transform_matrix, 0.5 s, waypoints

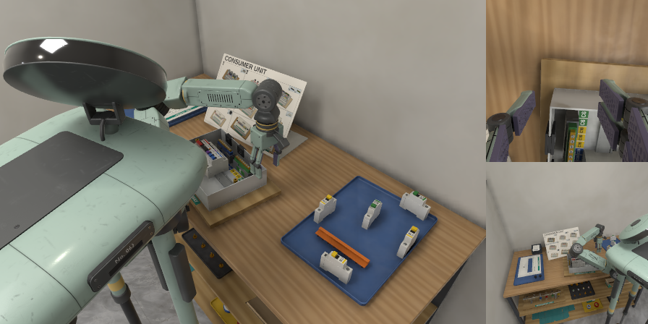R 561 -117 130, 0 1 -100, -92 38 0, 68. Base. Camera -183 -508 829, 65 42 -63, 51 -86 -4
matrix: -0.380 -0.925 0.000 0.561 -0.925 0.380 0.008 -0.117 -0.007 0.003 -1.000 0.130; gripper: 0.068
base: 0.000 0.000 0.000

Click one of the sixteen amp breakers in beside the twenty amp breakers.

matrix: -0.312 -0.950 0.002 0.573 -0.950 0.312 0.000 -0.305 -0.001 -0.001 -1.000 0.114
